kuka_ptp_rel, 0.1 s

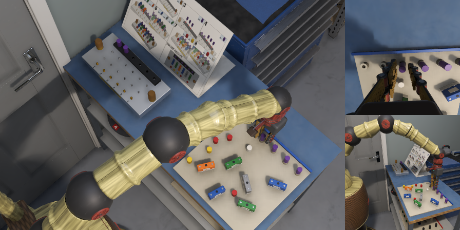R joints 5 42 20 62 0 55 -11, 767 -66 54, 0 0 -100, 10 -100 0, 29. Torso joints 250. Camera 185 -400 1658, 22 33 -92, 80 -60 -3

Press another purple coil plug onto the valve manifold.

GRIP(0.0)
